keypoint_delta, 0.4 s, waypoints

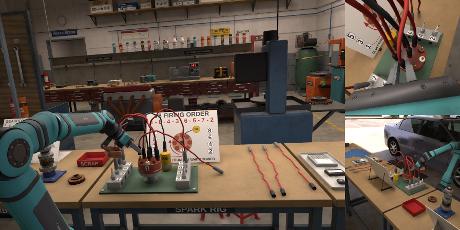R -199 432 1194, 58 75 32, 48 0 -88, 16. Base. Camera 598, -2 22 97, 100 7 0

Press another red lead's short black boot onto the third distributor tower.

R499524499508499487493499514 B500500500
